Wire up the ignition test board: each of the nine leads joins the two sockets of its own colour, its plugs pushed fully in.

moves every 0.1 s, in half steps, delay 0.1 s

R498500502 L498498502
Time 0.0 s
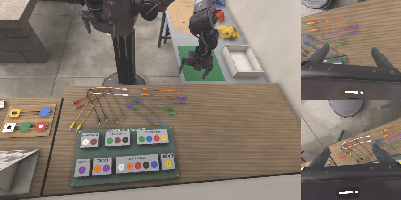C560 R450627416500600500598500480110e383545460 L565645376500600500598500480110e563563451

R498494502 L498492502
R498480502e504482498 L498478504e500482496
R498462504e502464498 L498462504e500464496
R498452504e504456500 L498452504e498456496
R496452504e504458502 L496450504e498458496
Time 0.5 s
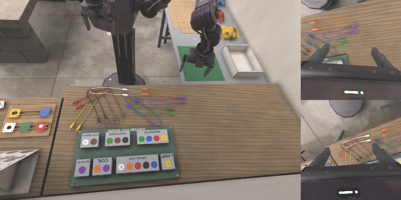C560 R450621415500600500598500480110e383541461 L565639376500600500598500480110e562559452

R498456504e504460500 L498454502e498460496
R498460502e504460498 L498458502e499460494
R498468502e503462492 L498468502e503464494
Re501476490 L498484502e505478493
hold
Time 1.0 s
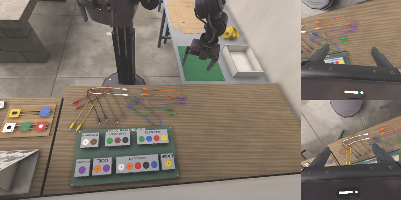C560 R450610416500600500598500480110e383530461 L565629376500600500598500480110e562547452

hold
hold
hold
hold
B504502504
B513504511
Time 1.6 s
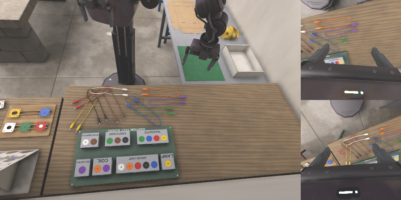C560 R450610416500600500598500480110e383529460 L565629376500600500598500480110e563547451

B523508519
B531511527
B538514533
B543517537
B546518540
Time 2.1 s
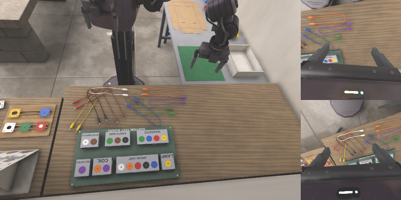C560 R459610401500600500599500488110e389529440 L576629372500600500599500488110e568547446

B547518541
B546518541
B543517538
B538514534
B532512528
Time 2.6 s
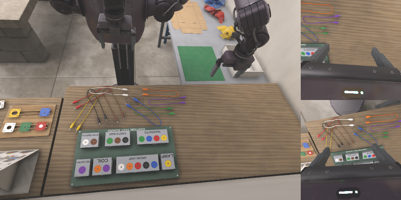C560 R479610376500600500600500503110e403529404 L600629364500600500600500503110e579547437

B524509521
B515505513
B506502506
hold
hold
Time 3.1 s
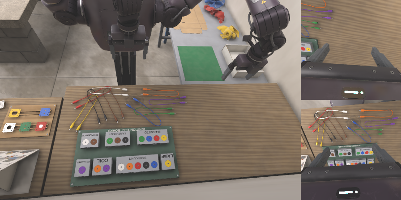C560 R489610365500600500599500510110e410529388 L610629363500600500599500510110e585547435

hold
hold
hold
hold
hold
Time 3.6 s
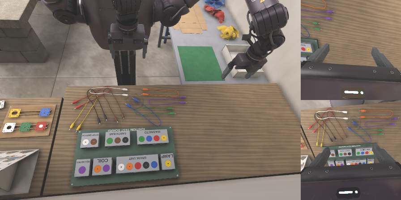C560 R488610366500600500599500510110e411529388 L610629363500600500599500510110e585547434

hold
R511502493500504498460 L494520521498504500460
R532510475504508498460 L493550535498510500460
R552532461508516497460 L497578549494526501460
R564554453510524495500 L494596559490542499500e513534567
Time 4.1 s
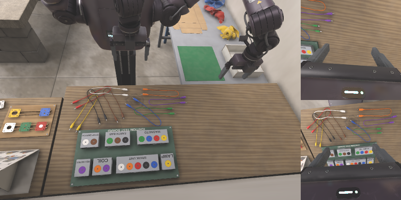C560 R492611363501600501600499507110e415530386 L609634367500600500600500507110e587549438

R563566451513532491500 L486604562486554497460e501526566
R558570452515538490460 L478600560483564496460e492516557
R554572454517540490460 L473596555483568494460
R558572454517540492460 L473594549483568492460
R560574454518538494461 L474592541483568490472
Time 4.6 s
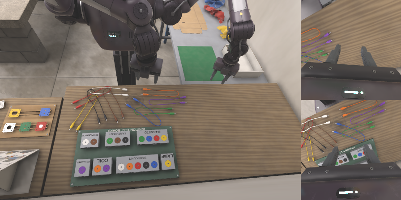C560 R509629350509599514597495476057e429543368 L606662382498599487589495455046e587556455

R562574454518538494500 L471590533483568490500
R562574454518534496500 L464586524483568488500
R556572456516528496500 L459580512482568484500
R545560465510520497500 L449570495480566482500
R532544475506512497500 L441556478480566480500
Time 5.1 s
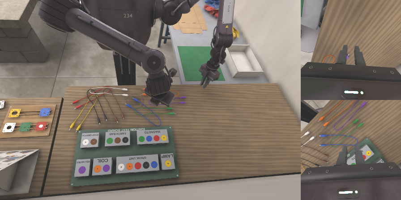C560 R527650337518595526584499446018e445563356 L597687389496596472543477413018e590560454

R515522488 L438536460480566476500
L438518444479564474500
R496498502498500500500 L441498434481564474500
L447484429481564472500
L450476427479562470500
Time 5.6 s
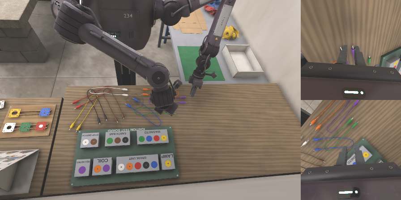C560 R531656333520594528581500442018e450570356 L581696376495590458478458412018e597571447

L454468426479560468500
L458460424479560466500
L460456422478558464500
L460450420478556462500
L459444416478556462500
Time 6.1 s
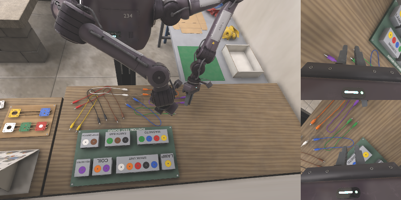C560 R531656333520594527581500442018e450570356 L570687354494582444423460450018e601578443

L461438411480554460500
L463434409480550460500
L463430409480544464500
L465428411483536468500
L471438427490522479500
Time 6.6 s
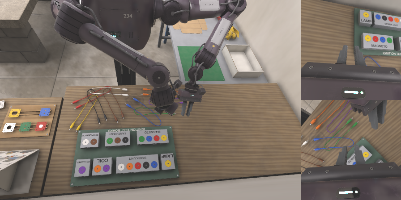C560 R531656333520594527581500442018e450570356 L559671329492573432401489500018e604592436

L479454448495510490500
L489474473498504496500
hold
hold
hold
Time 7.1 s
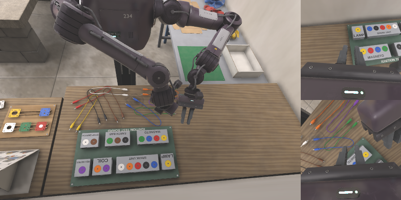C560 R531656333520594527581500442018e450570356 L555661317492570430401500512018e605604428

hold
hold
R494498503 L496498502
L494498505
R494498503
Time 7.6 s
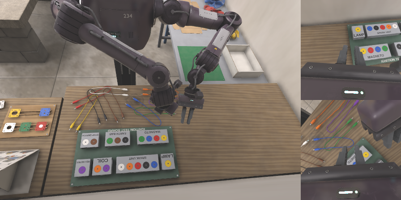C560 R531656333520594528581500442018e450570356 L555661317492571430401500512018e605604428

hold
hold
hold
R472490505500504500500 L492486503
R442484508500512502500 L482476506
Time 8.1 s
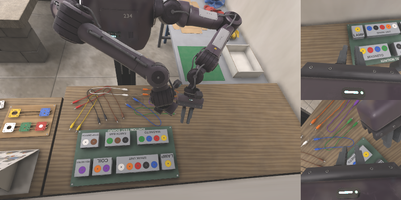C560 R530656333520594527581500441018e450569356 L555661317492571430401500512018e605604428

R408492509498526502500 L463474510
R385508512496540504500 L447480515
R375520512496552504500 L441490516
R377526512496558504500 L443498516e492530465
R381530512498562502500 L445504517e490528463
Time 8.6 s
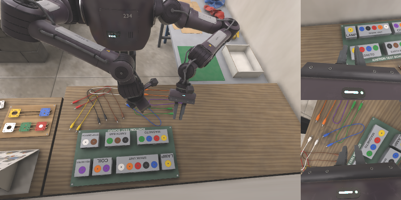C560 R502657335525595517555500417018e420566350 L543656320491570429401500512018e604609423

R383530514498564500500 L445504517
R381532514500562498500 L443506518
R379534514502560496500 L441508518
R379536512502554496500 L441510518
R385534512501546494500 L445510516
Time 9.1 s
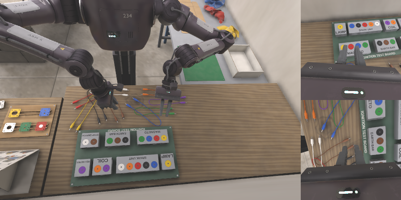C560 R470667338532595499499499400018e383573355 L528658324491570429401500512018e600618411

R404528510500530496500e418530560 L457508512
R430522507500516498500e446518548 L467506511
R464512504e474510525 L485504508
Re494504505
R502498502500500502500
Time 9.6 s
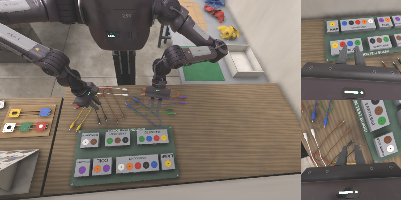C560 R451673339534594493479500402018e362581370 L519660327492570429401500512018e594625402

hold
hold
hold
hold
hold
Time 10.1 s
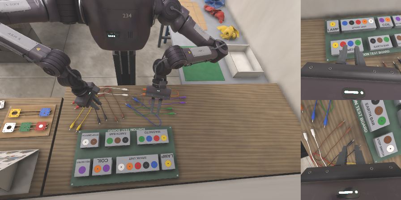C560 R451673339533594493479500402018e363581370 L520660327492570430401500512018e594625402

R502498504 L500496504
hold
hold
hold
R498508522504508504500
R497520547509518507500
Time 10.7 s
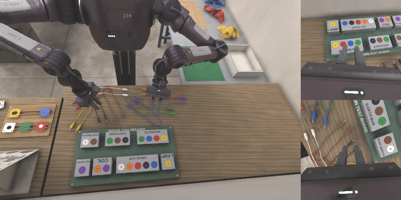C560 R451672339533594493479500402018e363581369 L520660327492570430401500512018e594625402

R497532567511532513500
R496540577516544521500
R496546577517550524500
R497552569515552525500e576508436
R496564563510552523500e584522437
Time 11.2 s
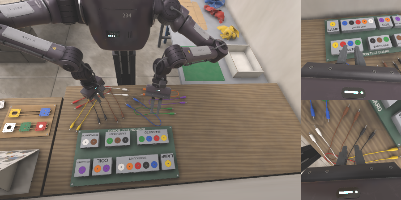C560 R450682356517598496448506415018e371582361 L519660327492570430401500512018e594625402

R496572559508546521500e583540444
R495574549505532514500e566550459
R495572535503516508500e540556476
R496564520500506502500e525548485
R497550512e512534495
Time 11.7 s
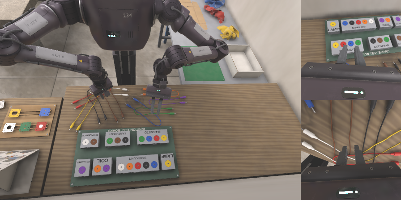C560 R449701370500600500422500438018e390593348 L520660327492570430401500512018e594625402

R498532504e500528502
R500520504500500500500e496528502
hold
hold
R498502500
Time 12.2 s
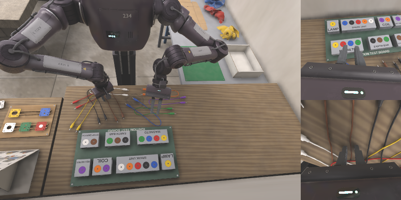C560 R449710371500600500421500438018e391600347 L520660327492571430401500512018e594626402

hold
R498502500500500500482
hold
hold
hold
hold
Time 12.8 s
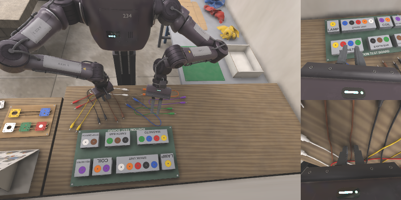C560 R449710371500600500421500438009e391600347 L520660327492570430401500512018e594626402

hold
R500498500
R506478495
R511450487
R518418478500496496500
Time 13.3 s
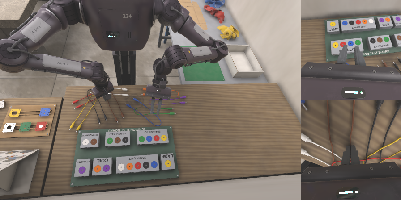C560 R450706370500600500421500438002e391599347 L520660327492571430401500512018e594626402

R523396472499492494500
R525386467499490490500
R527386467497486486500e459432530
R527386467496480482500e454438539
R527386467496478478500e446450548
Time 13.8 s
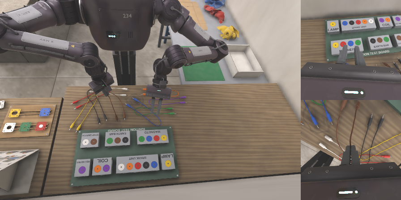C560 R457678361510600499428506431002e384582352 L520660327492570430401500512018e594625402

R525386467494476479500
R525386469494476479500
R527388467494478477500
R527388467492478477500
R522386476490478479500e473482535
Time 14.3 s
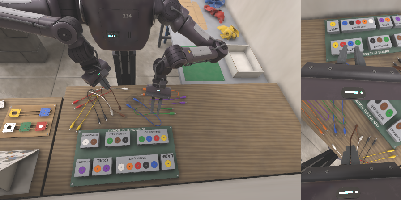C560 R464646352531595497447515416002e371572365 L520660327492570430401500512018e594625402

R514386482490478479500e470482539
R503388486488478477500
R493388487488478477500
R484386479486480479500
R477390470486480479500 L494500501
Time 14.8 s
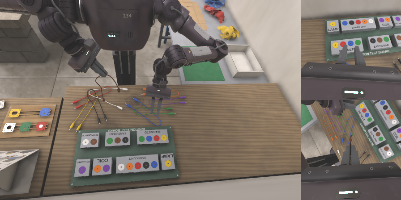C560 R466615346551586496470513406002e362570376 L520660327492570430401500512018e594625402

R472412463486480479500 L474502499e482502464
R470438457484482479500 L449502497e465496429
R467468455486488483500 L431504495e448484407
R468490457491490487500 L421504496e443454395
R465500455493492491500 L417504496e435416388
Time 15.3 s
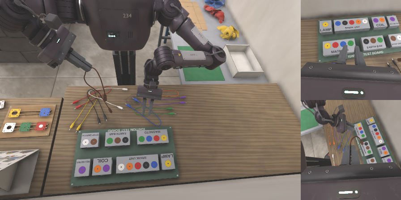C560 R458597335566575494487504401002e356573383 L508661326491570430401500512018e587624389

R458500444493494493500 L407504497e410398386
R451500433493496493500 L399506496e387402397
R451500433 L393506495e371414418
R456500438 L389506495e365430441
R463498447e518478482 L389504497e368436463
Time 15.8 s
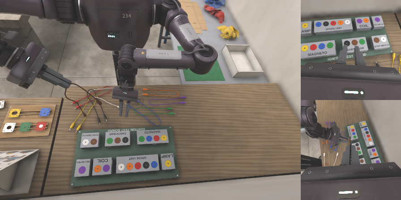C560 R445597317571570494491501400002e355575383 L480663323492570429401501512018e560600360

R472498457 L391506499e371440481
R479496466 L391506497e377464492
R481498472 L391506497e390494501
R486498479 L391506495
R493500487 L397506494
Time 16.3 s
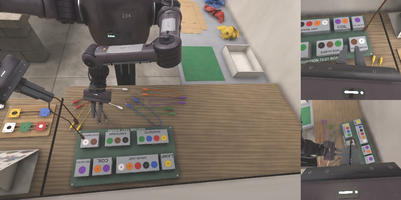C560 R437597306571571494491500400002e359571379 L449665320492570429401501512018e524588355

R499498494 L415504496
R502498502 L440502500
L472498503
L494498503
L502498502
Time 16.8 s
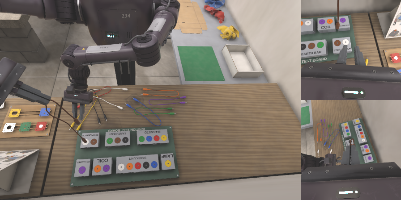C560 R436597304571571494491500400002e360570378 L432666319492571430401501512018e506591358

hold
hold
hold
R502498504 L504498504
R505498506
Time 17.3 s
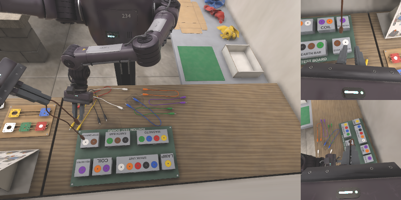C560 R436598304571571494491500400002e360570378 L432666319492570430401500512018e506591358

hold
hold
hold
hold
hold
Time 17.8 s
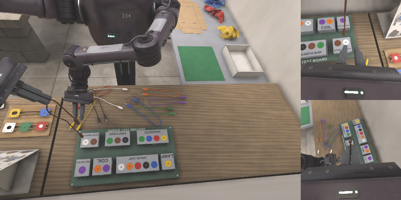C560 R437597304571571494491500400002e360570378 L432666319492570430401500512018e507591358

hold
hold
hold
hold
hold
